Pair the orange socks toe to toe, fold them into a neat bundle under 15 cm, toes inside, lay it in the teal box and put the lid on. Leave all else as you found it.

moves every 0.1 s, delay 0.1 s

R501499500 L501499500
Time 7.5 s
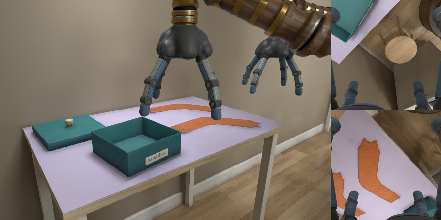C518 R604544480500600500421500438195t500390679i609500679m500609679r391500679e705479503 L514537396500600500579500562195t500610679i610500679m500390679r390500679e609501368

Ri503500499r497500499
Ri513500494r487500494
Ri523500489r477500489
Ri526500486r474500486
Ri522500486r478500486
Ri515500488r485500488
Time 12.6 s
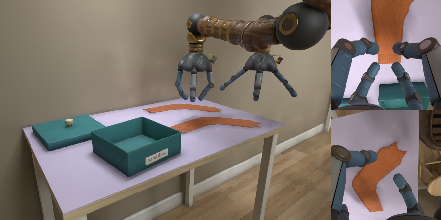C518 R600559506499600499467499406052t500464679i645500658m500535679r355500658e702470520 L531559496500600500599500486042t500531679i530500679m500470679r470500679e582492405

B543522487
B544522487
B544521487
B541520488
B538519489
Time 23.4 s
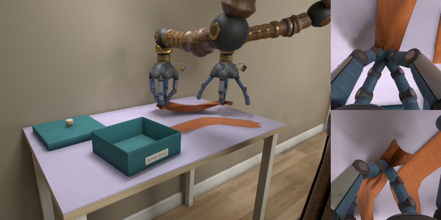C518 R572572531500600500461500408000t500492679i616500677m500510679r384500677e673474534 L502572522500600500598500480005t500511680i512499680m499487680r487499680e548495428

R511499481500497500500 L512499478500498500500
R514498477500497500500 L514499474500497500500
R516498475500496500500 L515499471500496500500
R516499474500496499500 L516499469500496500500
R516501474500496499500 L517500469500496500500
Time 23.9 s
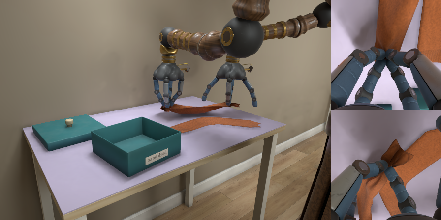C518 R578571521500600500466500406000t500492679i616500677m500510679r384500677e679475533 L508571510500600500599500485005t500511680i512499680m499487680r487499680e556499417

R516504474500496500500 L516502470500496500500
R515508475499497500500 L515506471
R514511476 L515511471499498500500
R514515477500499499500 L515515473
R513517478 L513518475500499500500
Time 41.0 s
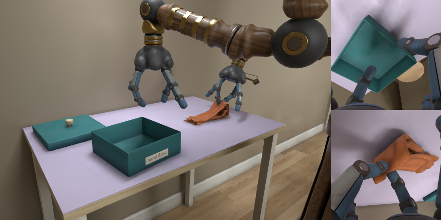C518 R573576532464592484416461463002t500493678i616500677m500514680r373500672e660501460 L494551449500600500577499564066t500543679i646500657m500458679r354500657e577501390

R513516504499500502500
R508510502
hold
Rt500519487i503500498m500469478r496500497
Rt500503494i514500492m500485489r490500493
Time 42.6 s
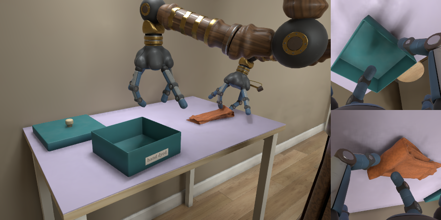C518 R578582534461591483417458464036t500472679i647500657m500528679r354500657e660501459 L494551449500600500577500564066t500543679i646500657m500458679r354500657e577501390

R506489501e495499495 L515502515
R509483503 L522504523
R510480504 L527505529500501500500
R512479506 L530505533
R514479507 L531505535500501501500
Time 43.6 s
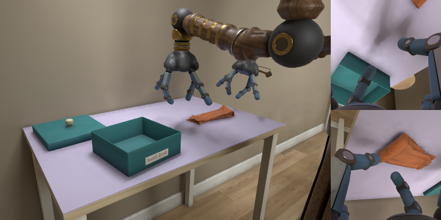C518 R589566541464592484416461463036t500472679i646500658m500528679r354500657e659501457 L520557478500600499578501562066t500543679i646500657m500458679r354500657e576501393

R516489512504500491500 L531506534
R518489513504500491500 L531506534500501500500
R519490514504500492500 L532506534
R519490514503500492500 L531506535501501499500
R519490514503500492500 L530508534
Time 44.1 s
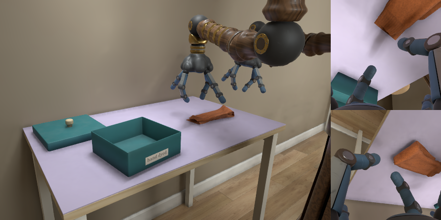C518 R598560548480598492411478461036t500472679i646500658m500528679r354500657e662501462 L536561498499600498579502561066t500543679i646500657m500458679r354500657e570502401

R518490514504500492500 L530513532501501500500
R518490514504500492500 L528519528501501500500
R517491512503500493500 L522524522
R515493510502500494500 L516526515
R511494507502500495500 L510523508
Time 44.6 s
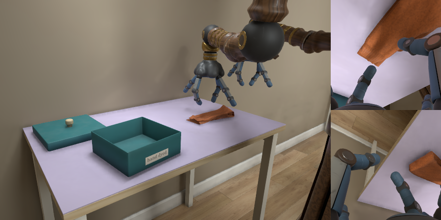C518 R609555557494600498408494460036t500472679i646500658m500528679r354500657e665501469 L552570515499600498580502560066t500543679i646500657m500458679r354500657e564501412

R507496505502500496500 L505516503
L502508500
R501499499
hold
hold
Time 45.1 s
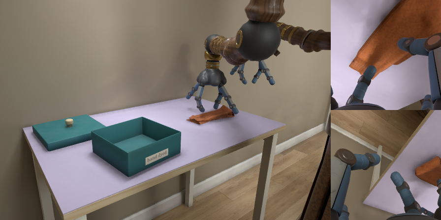C518 R612554559500600500408500460036t500472679i646500658m500528679r354500657e666501472 L555578518499600499580501560066t500543679i646500657m500458679r354500657e564500414

R500499499
hold
hold
R500499498 L499499498
hold
hold
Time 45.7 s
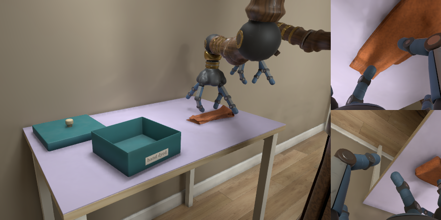C518 R612553559500600500408500460036t500472679i646500658m500528679r354500657e666501472 L554577518499600499580501560066t500543679i646500657m500458679r354500657e564500414

R500499499
hold
L500502499
L500506499
L500510499
L501513500
L501514500501501500500
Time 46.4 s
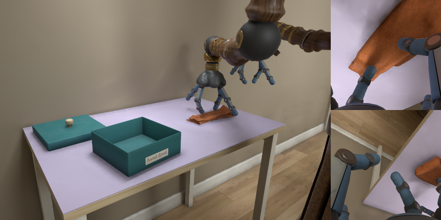C518 R612553559500600500408500460036t500472679i646500658m500528679r354500657e666501472 L554580518499600499580501560066t500543679i646500657m500458679r354500657e564500414

L500513499
L500511499
L500509498
L500506498
L499504498
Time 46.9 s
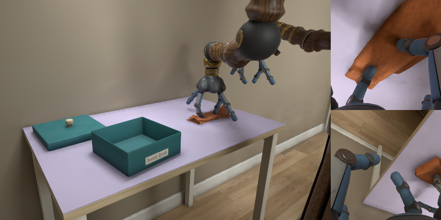C518 R612553559500600500408500460036t500472679i646500658m500528679r354500657e666501472 L555585518500600501581499559064t500541678i646500657m500457678r354500657e563500415

L499503498t500503502
hold
Lt500497501m500504501
hold
L500503498t500496500m500505500
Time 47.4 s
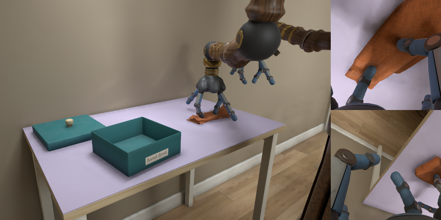C518 R612553559500600500408500460036t500472679i646500658m500528679r354500657e666501472 L555585518500600501581499559064t500541678i646500657m500458679r354500657e564500414

Lt500501500m500506500
Lm500506499
L499503497499500500500m500505500
Lm500505500
Lm500505500
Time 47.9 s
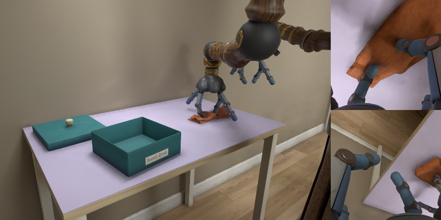C518 R612553559500600500408500460036t500472679i646500658m500528679r354500657e666501472 L555585518501600501581499559055t500539678i646500657m500465679r354500657e563500415

Lt500502501m500505500
Lm500505500
Lm500505500
Lm500505500
Lm500505500
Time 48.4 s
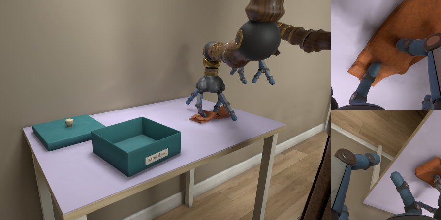C518 R612553559500600500408500460036t500472679i646500658m500528679r354500657e666501472 L555585518501600501580499559048t500540678i646500657m500473679r354500657e563500415

Lm500505500
Lm500505500
Lm500505500
Lm500505500
Lm500505500
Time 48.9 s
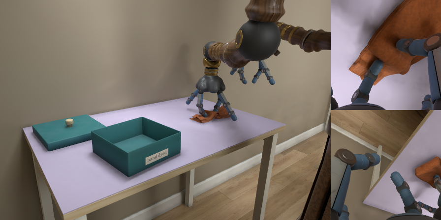C518 R612553559500600500408500460036t500472679i646500658m500528679r354500657e666501472 L555585518501600501580499559041t500540678i646500657m500480679r354500657e563500415

Lm500505500
Lm500505500
Lm500505500
Lm500505500
Lm500506500
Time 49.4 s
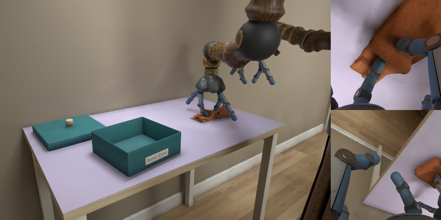C518 R612553559500600500408500460036t500472679i646500658m500528679r354500657e666501472 L555585518501600501580499559035t500540678i646500657m500486679r354500657e563500415

Lm500506500
Lm500506500
Lm500507501
L501502498m500506501
L501503498t500492497i497500503m500512491r502500502
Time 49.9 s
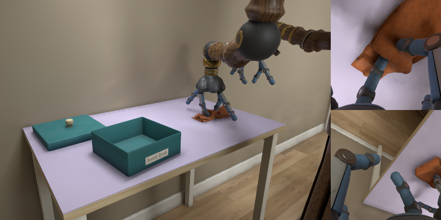C518 R612553559500600500408500460036t500472679i646500658m500528679r354500657e666501472 L554585518501600501580499559026t500541678i646500657m500495681r354500657e563500415

Lt500482493i493500506m500524481r505500505
Lt500476490i492500506m500530474r509500507
L500501498t500481492i492500506m500522482r509500507
Li492500506m500522483r508500506
Li492500505m500524483r508500506
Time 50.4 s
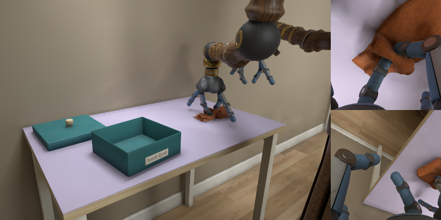C518 R612553559500600500408500460036t500472679i646500658m500528679r354500657e666501472 L555585518501600501580499559008t500532676i638500664m500505674r362500664e563500415

Li492500505r508500505
Li492500505m500525482r508500505
Lt500483492i492500505r508500505
Li492500505r508500505
Li491500504m501525481r507500504
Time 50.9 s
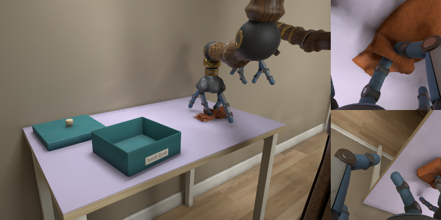C518 R612553559500600500408500460036t500472679i646500658m500528679r354500657e666501472 L555585518501600500580499559007t500533677i626500672m499507675r373500672e563500415

L500494498i492500504r504500502
L499484497t500482491
L498472496r501500500
L497460494r502500500
L496452493r502500501
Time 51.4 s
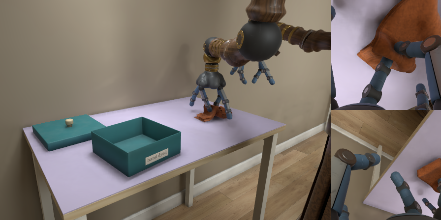C518 R612553559500600500408500460036t500472679i646500658m500528679r354500657e666501472 L554578517500600500580499559007t500534677i616500677m500508675r380500676e564501413

L494448493r503500501
L492449490r503500501
L488451485
L482456478
L476462471499499501500
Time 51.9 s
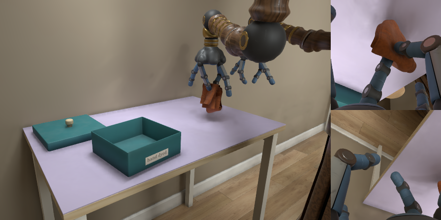C518 R612553559500600500408500460036t500472679i646500658m500528679r354500657e666501472 L550551512500600501581499559007t500534677i616500677m500508675r385500677e565501410

L479474474
L488488484498499500500
L494496493
L496498496
L497499496
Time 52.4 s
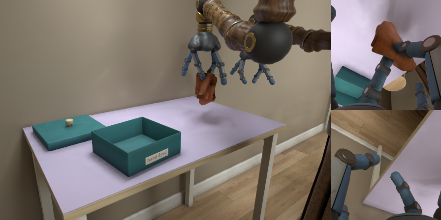C518 R612553559500600500408500460036t500472679i646500658m500528679r354500657e666501472 L542540502500600500580500560007t500534677i616500677m500508675r385500677e567501406

L497499495
L497498494
L497498494500499501500
L497498495
L497499495
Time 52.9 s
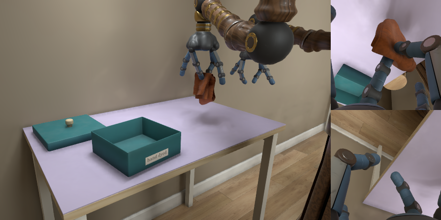C518 R612553559500600500408500460036t500472679i646500658m500528679r354500657e666501472 L540539500499600499579501561007t500534677i616500677m500508675r385500677e567501405

L497499495
L498498495
L498498495
L497499495
L497499495
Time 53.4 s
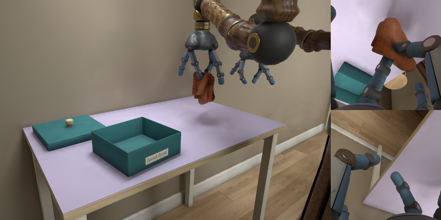C518 R612553559500600500408500460036t500472679i646500658m500528679r354500657e666501472 L538539498499600499579501561007t500534677i616500677m500508675r385500677e568502404

L497498495499499500500
L496499495
L496499495500500501500e504500500
L496499495e507500500
L496498495e508500502
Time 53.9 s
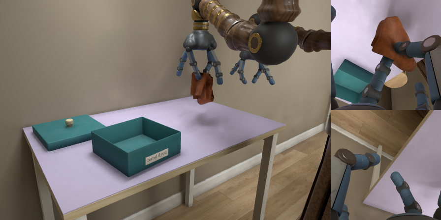C518 R612553559500600500408500460036t500472679i646500658m500528679r354500657e666501472 L536539496499600498579502561007t500534677i616500677m500508675r385500677e569502403

L496497494e509500502
L492497488500499500500e512500500
L487498483e514499498
L485499482500499501500e512499497
L486500482499499501500e509499497
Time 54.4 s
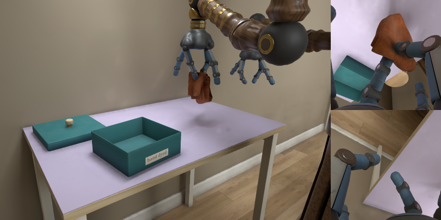C518 R612553559500600500408500460036t500472679i646500658m500528679r354500657e666501472 L532538491498600499578502562007t500534677i616500677m500508675r385500677e575501403

L481500476
L472500467499499501500
L467499460499498502500
L466500458
L466500458498498501500
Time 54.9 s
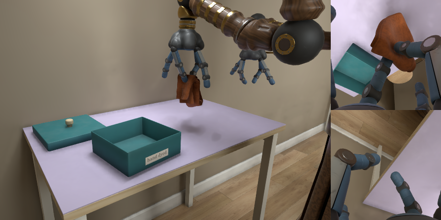C518 R612553559500600500408500460036t500472679i646500658m500528679r354500657e666501472 L519538476497600498577504564007t500534677i616500677m500508675r385500677e583501400

L466500459498498502500
L465500459498498502500
L466500459498498502500
L466499459499498502500m500525481
L466499459499498501500
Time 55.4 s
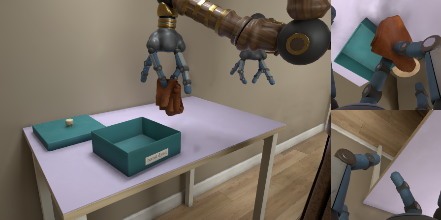C518 R612553559500600500408500460036t500472679i646500658m500528679r354500657e666501472 L498538451495600495575507566007t500534677i616500677m500508675r385500677e584501398

L466500458498498501500
L466500459498498502500t500480490m500525480
L468499461499498502500
L472499466499498501500
L478499472
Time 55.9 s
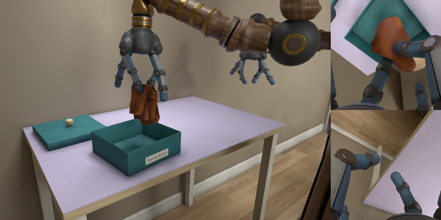C518 R612553559500600500408500460036t500472679i646500658m500528679r354500657e666501472 L481538431493600494572509568006t500534677i616500677m500508675r385500677e578501399

L484499480499499502500
L491499488
L497499495
hold
hold
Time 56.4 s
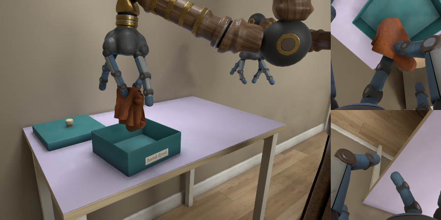C518 R612553559500600500408500460036t500472679i646500658m500528679r354500657e666501472 L473538421492599493571511569006t500534677i616500677m500508675r385500677e574501399

hold
hold
L502499499
hold
L502499500
